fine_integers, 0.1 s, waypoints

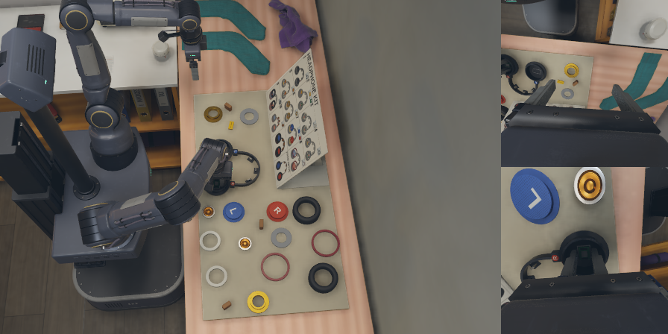R 404 -6 30, 0 -1 -100, -99 15 0, 28. L 362 331 255, 0 0 -100, 0 100 0, 110. Base. Camera 441 -787 1706, 4 44 -90, 100 -8 1
40359,-630,2998,20388,-23783,94,2760,36187,33086,25542,1,-31397,6,11000,0,0,0

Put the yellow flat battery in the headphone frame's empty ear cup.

40319,-631,3535,20364,-23761,105,2759,36382,32808,25060,549,-31381,17,7000,10,-47,11
